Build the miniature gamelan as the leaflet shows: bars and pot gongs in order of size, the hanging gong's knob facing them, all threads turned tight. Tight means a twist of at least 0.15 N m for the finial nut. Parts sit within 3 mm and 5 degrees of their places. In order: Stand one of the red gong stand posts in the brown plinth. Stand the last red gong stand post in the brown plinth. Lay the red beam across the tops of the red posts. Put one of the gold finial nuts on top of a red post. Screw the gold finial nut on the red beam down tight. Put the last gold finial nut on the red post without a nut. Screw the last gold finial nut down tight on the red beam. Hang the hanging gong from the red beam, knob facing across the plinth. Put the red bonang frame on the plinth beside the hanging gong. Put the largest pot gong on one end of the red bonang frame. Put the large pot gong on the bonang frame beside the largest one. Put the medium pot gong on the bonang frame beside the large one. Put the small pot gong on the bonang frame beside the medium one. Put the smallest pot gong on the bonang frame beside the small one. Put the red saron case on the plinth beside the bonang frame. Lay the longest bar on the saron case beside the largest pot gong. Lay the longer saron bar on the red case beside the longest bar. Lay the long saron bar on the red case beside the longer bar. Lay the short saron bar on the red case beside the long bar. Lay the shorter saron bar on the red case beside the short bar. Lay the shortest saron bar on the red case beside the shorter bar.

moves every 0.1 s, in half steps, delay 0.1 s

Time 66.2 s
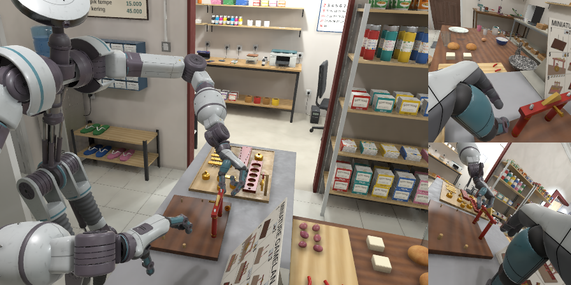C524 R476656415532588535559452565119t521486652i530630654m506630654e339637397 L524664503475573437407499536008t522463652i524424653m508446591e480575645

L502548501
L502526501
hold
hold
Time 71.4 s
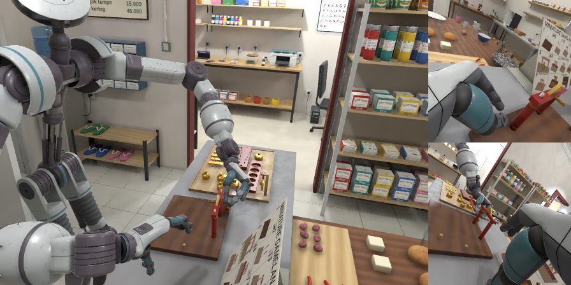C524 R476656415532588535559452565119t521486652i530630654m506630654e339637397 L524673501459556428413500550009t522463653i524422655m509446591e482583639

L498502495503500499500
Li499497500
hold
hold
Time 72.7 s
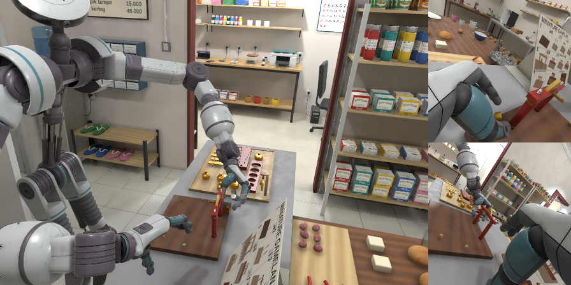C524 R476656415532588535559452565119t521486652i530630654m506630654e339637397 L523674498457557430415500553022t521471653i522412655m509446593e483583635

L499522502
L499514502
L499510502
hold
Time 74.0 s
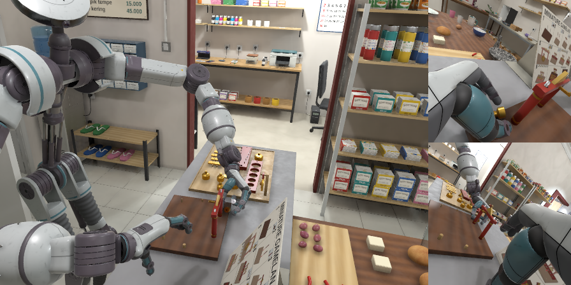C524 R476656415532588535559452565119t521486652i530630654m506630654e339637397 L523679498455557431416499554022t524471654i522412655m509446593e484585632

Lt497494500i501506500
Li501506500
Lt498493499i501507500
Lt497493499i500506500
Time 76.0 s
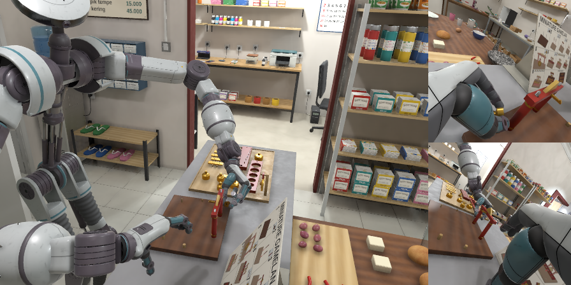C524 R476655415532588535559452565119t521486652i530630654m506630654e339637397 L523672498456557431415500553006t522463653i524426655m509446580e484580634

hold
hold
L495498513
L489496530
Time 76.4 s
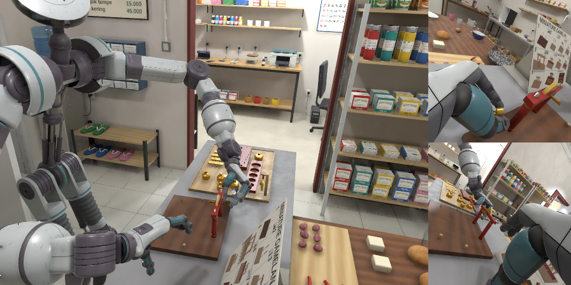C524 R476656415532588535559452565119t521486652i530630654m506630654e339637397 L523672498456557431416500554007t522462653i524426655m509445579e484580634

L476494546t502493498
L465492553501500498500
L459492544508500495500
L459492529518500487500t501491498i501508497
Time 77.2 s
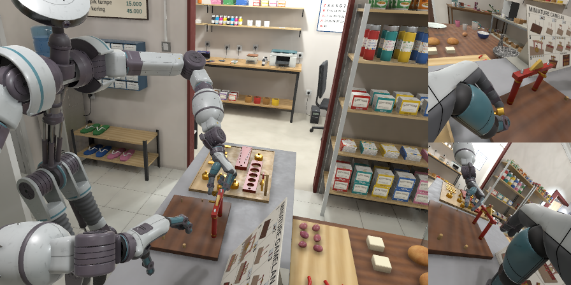C524 R476656415532588535559452565119t521486652i530630654m506630654e339637397 L509670511468578446415501553006t524461653i524426655m509445579e479569648

L467494496532500478500i502515495
L466496493532500478500
L467496492534500479500e524454449
L466496487534498479500e523466445
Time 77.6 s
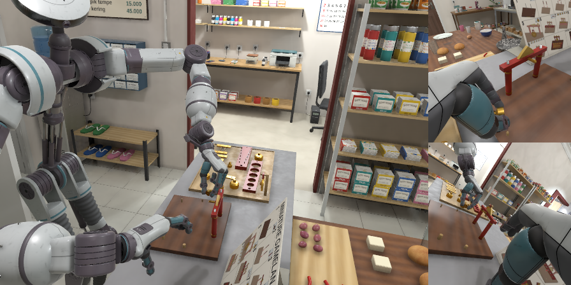C524 R476656415532588535559452565119t521486652i530630654m506630654e339637397 L503670512480591463415503552006t524461653i524426655m509444579e481563645

L468496483534498479500e524484443
L466498483534500479500e526488431
L467500481534500479500e526502426
L471498476535498477500e526504416
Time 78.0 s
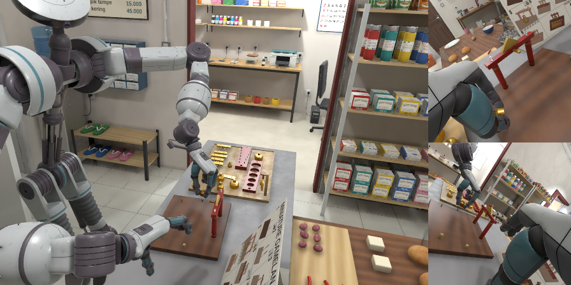C524 R476656415532588535559452565119t521486652i530630654m506630654e339638397 L497669510496599486415504552006t524461653i524426655m509444579e486559633

L471502474534498479500
L471502470534500479500
L473502468534500479500
L476502467534498479500e514484362
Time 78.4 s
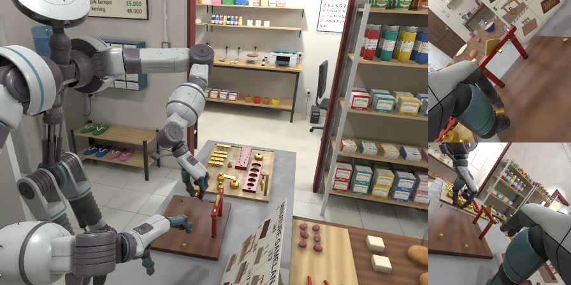C524 R476656415532588535559452565119t521486652i530630654m506630654e339637397 L491669506512599510415505553006t524461653i524426655m509444579e491559614

L479504466534498479500e507486357
L479504466536498479500e499498363
L479506466536498477500e494530382
L479506466535498477500e491562405
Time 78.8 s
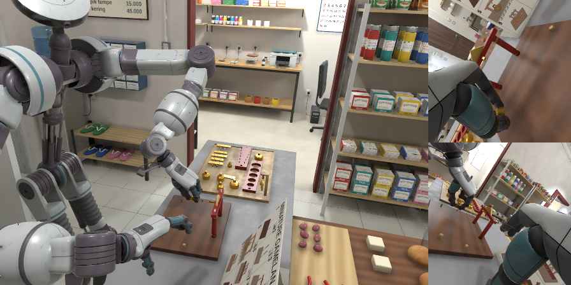C524 R476656415532588535559452565119t521486652i530630654m506630654e339637397 L488670500527590534415505553006t524461653i524426655m509444579e492557587

L478510468534498479500e487570410
L478512468534498479500
L481516471534498479500
L482524474531500480500
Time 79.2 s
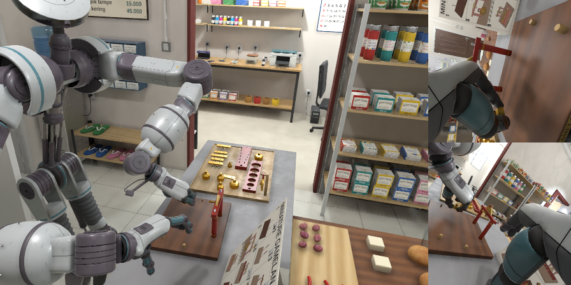C524 R476655415532588535559452565119t521486652i530630654m506630654e339637397 L484671495540572557415506553006t524461653i524426655m509444579e488570561

L487526482523500485500
L495524490512500490500
L501516498506500496500
Lt502491498i502511497
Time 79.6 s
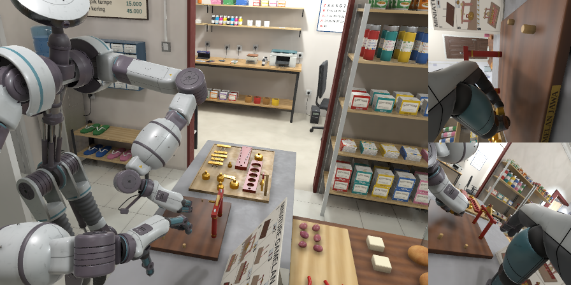C524 R476656415532588535559452565119t521486652i530630654m506630654e339637397 L482675492546561564416506553006t524461653i524426655m509444579e484574551

Lt501494498i501507498
hold
Lm500501501
hold
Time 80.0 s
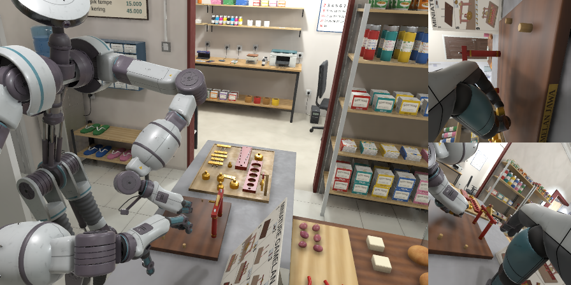C524 R476656415532588535559452565119t521486652i530630654m506630654e339637397 L482676492546561565416506554007t525462653i524426655m509444579e484575550

L500504500
L500510500e500516504
L500514500e501526509
L500514500e501530513
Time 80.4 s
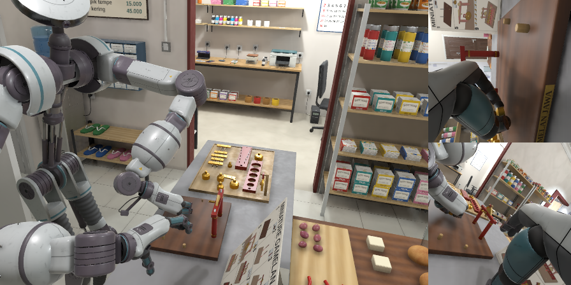C524 R476656415532588535559452565119t521486652i530630654m506630654e339637397 L482678492545561565416506554007t525462653i524426655m509445579e484578551

L500508500e500522511
L499508502t500492499i501508498
Lt502491498i501509497
L501506503t503490498i502511497
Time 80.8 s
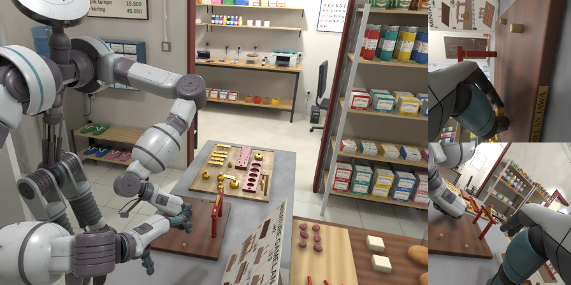C524 R476656415532588535559452565119t521486652i530630654m506630654e339637397 L482679492545561565416506553006t522461653i524425655m509445579e484581552

Lt504489497i502513496m500499499
Lt504488497i502514496
Lt505486496i502515495
Lt502493499i501508498
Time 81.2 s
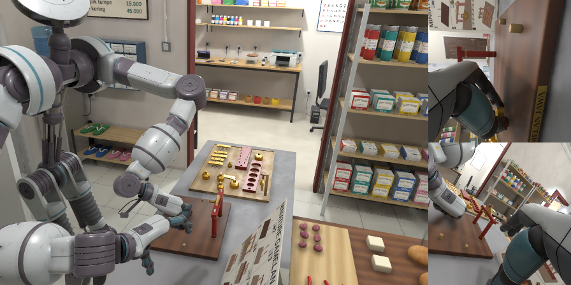C524 R476656415532588535559452565119t521486652i530630654m506630654e339637397 L482679492545561565416506554006t522461653i524426655m509444579e484581552

Lt500501500i501500500m500501501
Li500499500
hold
Lt501501500i499500499
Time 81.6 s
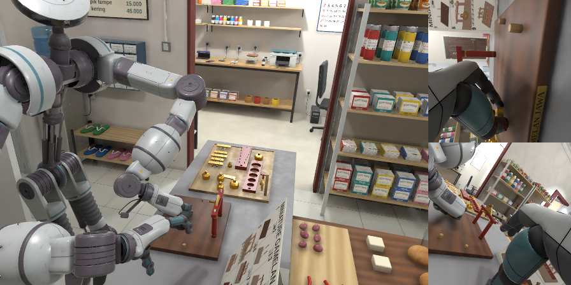C524 R476656415532588535559452565119t521486652i530630654m506630654e339637397 L482679492545561565416506554008t521462653i524424656m509445579e484581552

Lt502502500i500499499
Lt502506500i500495499
Lt502511500i499489499m500499504
Lt502513501i499490500m500501505
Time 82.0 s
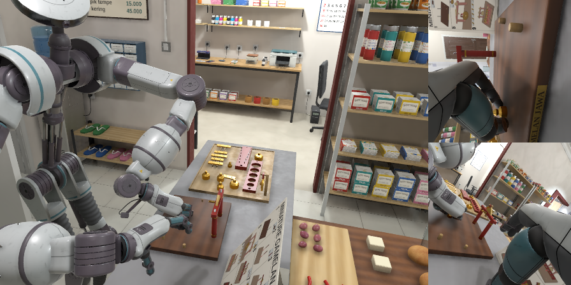C524 R476656415532588535559452565119t521486652i530630654m506630654e339637397 L482679492545561565416506554014t520466652i523418654m509445580e484581552

Lt502512501i499495501m500500507
Lt503509501m499500507
Li500501500m499500507
L500500500m500500503
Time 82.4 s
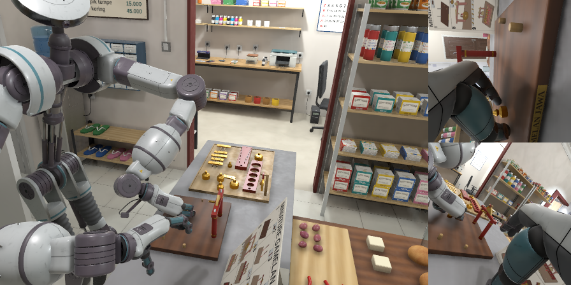C524 R476656415532588535559452565119t521486652i530630654m506630654e339637397 L482679492546561565416506554026t520475653i522413655m509445588e484581552

L500494500m500500502
L499486502t504502501m500500502
L500478500t502499500
L500470500t499494500
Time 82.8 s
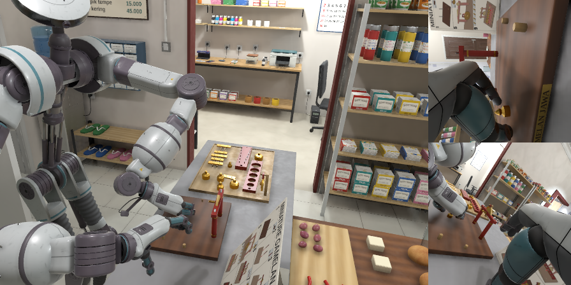C524 R476656415532588535559452565119t521486652i530630654m506630654e339637397 L482677493546561565416506554029t523478654i523413655m508445592e484580553

L500464500497498501500t498493500m500500501
L500466500491498507500t498494500e512476526
L503472503480496514500e518480549
L505478504472494517500e519488567
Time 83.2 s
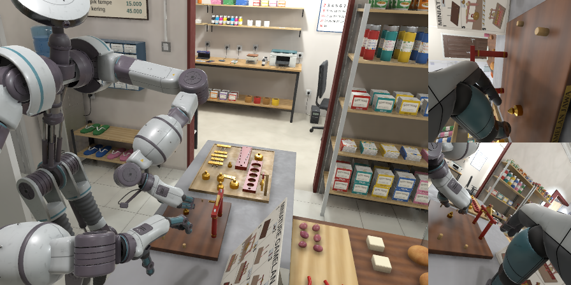C524 R476656415532588536559452565119t521486652i530630654m506630654e339637397 L482670492543566562415506553022t521471654i523413655m508446593e486576556

L504482506471492521500e518494575
L504482506471494521500e516498577
L504484506469494518500e514500580
L502484505469494518500e511504579
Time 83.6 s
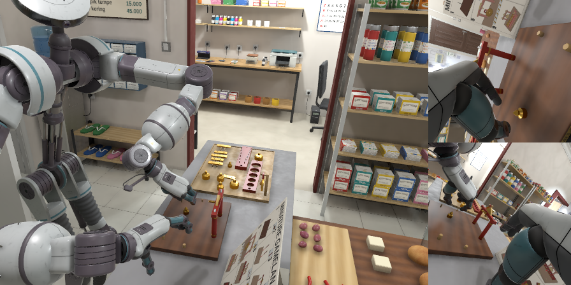C524 R476656415532588535559452565119t521486652i530630654m506630654e339637397 L482666493529583547412504547021t521471654i523413655m508446593e490574571

L502482505469494518500e507504582
L503484508469494518500e505508583
L505484508469494518500e500510584
L503484508468492518500e498512583
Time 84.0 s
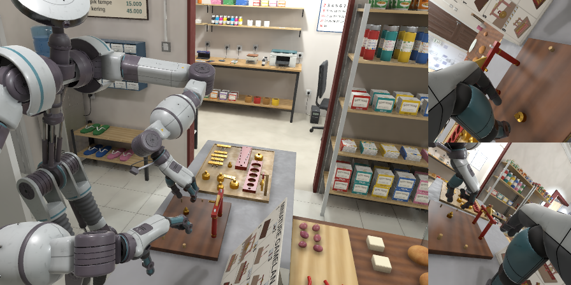C524 R476656415532588535559452565119t521486652i530630654m506630654e339637397 L482663493515595528409502542021t521471654i523413655m508446593e492575589

L504484506468492518500
L502492505470494516500
L502498505473496513500
L500502504482498508500
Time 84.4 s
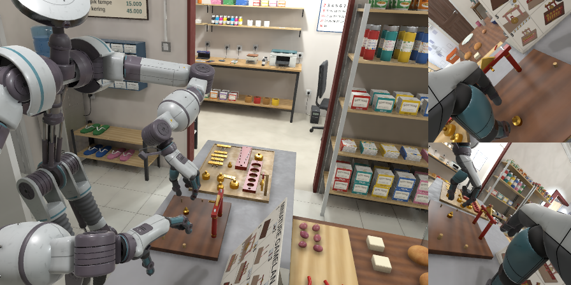C524 R476656415532588535559452565119t521486652i530630654m506630654e339638397 L482660493502600506407500538021t521471654i523413655m508446593e491578606

L501504503490498505500
hold
L501502498500500500500
hold
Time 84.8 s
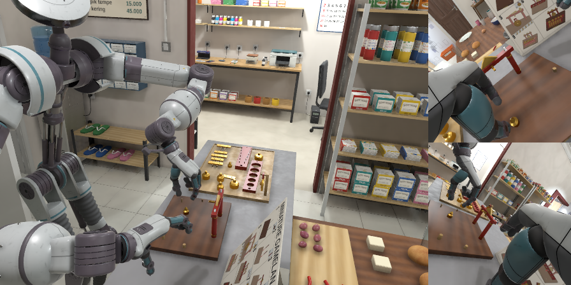C524 R476656415532588535559452565119t521486652i530630654m506630654e339637397 L482661493499600500407499537021t521471654i523413655m508446593e490581612

Lt500501500i500498501m500500501
L499500502t500510502i500487503m499499514
Lt500525502i503474502m498488538
Lt501532500i507467499m498453555
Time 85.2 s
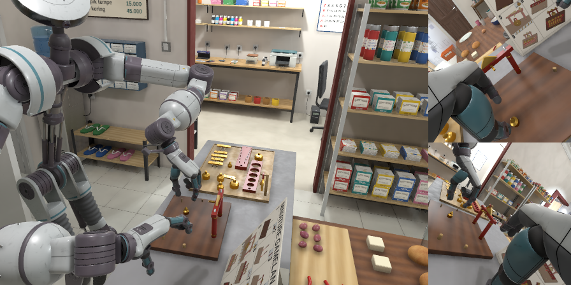C524 R476656415532588535559452565119t521486652i530630654m506630654e339637397 L482661493499600500407499537039t521481655i523399658m508445610e490581612

Lt501531497i507474497m498427544
Lt500521496i508483496m503440521
Lm503468503
Li503496499m503490499
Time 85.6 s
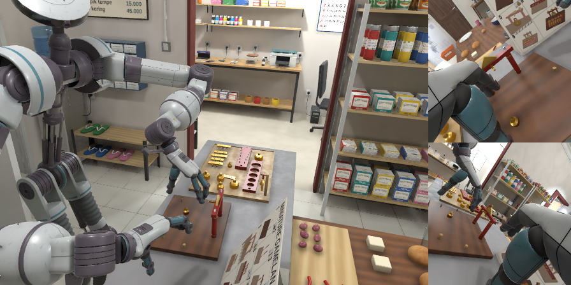C524 R476656415532588535559452565119t521486652i530630654m506630654e339637397 L482661493499600500407499537119t521513652i533375655m508373655e490581612

hold
hold
hold
hold
L498502499502506494500t500492501i500504500m500504500
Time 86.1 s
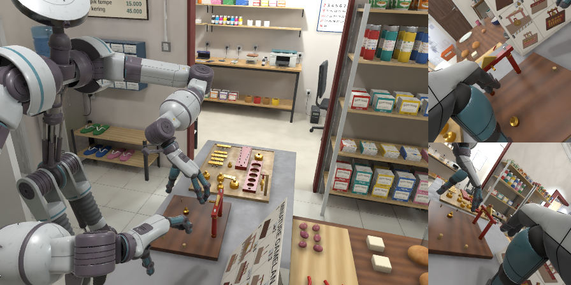C524 R476656415532588535559452565119t521486652i530630654m506630654e339637397 L482661493499600500407499537119t521514652i533371654m509370654e490581612

L494506498504512489500t500489501i500508500m500508500
L493520497504518484500t500487501i500510500m500510500e502498490
L494534498503520482500t500489500i500508499m500511500e499506491
L496540500504516484500t500489500i500507499m500511500e498516493
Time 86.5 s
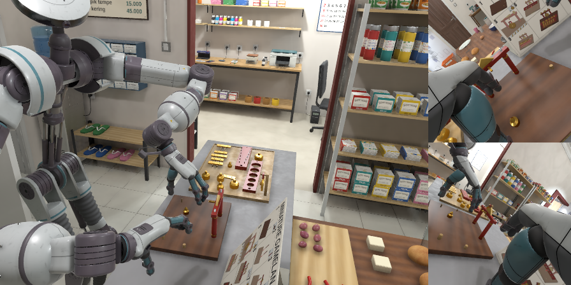C524 R476656415532588535559452565119t521486652i530630654m506630654e339637397 L482664493509600502411507546101t522501653i533382655m509379654e490581610

L497536501502512490500t500489500i500508500m500511500e498518495
L499522502t500489500i500510500m500511500
Lt500489500i500511500m500511500
Lt500489500i500511500m500511500
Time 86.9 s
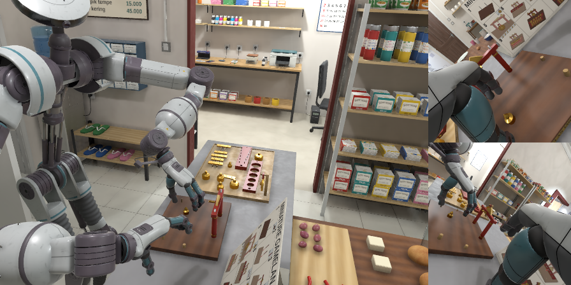C524 R476656415532588535559452565119t521486652i530630654m506630654e339637397 L482670493515599502416512552078t522489653i533391655m509391654e490583609

Lt500490500i501511500m500511500
Lt500491500i501511500m500511500
Lt500492500i500511500m500511500
Lt500492500i500511500m500511500
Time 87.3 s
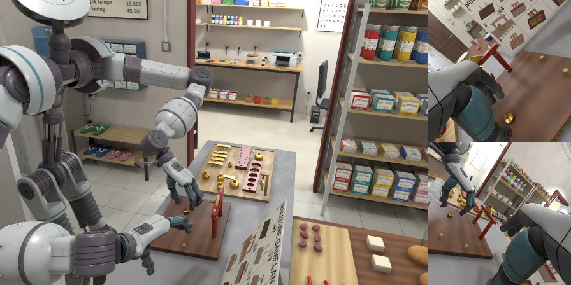C524 R476656415532588535559452565119t521486652i530630654m506630654e339637397 L482670493515599502416512552051t521477653i534405655m509406654e490583610

Lt500491500i500511500m500511500
Lt500492500i500505500m500505500
Lt500497500i500504500m500504500
Lt500501500i500501500m500501500
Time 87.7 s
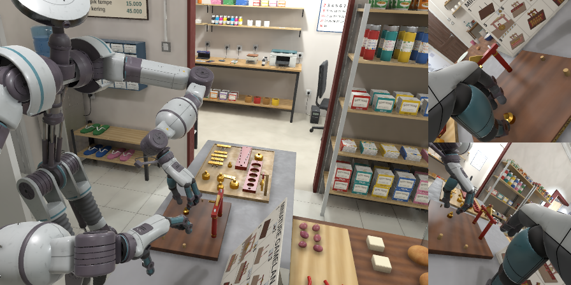C524 R476656415532588535559452565119t521486652i530630654m506630654e339637397 L482670493515599502416512552028t521466653i534418655m509418654e490583610

Lt500498499i500503499m500503499
L500514500t500498500i500501500m500501500
L500530500t500497500i500501500m500501500
L500534500t500494499i499503500m500502500
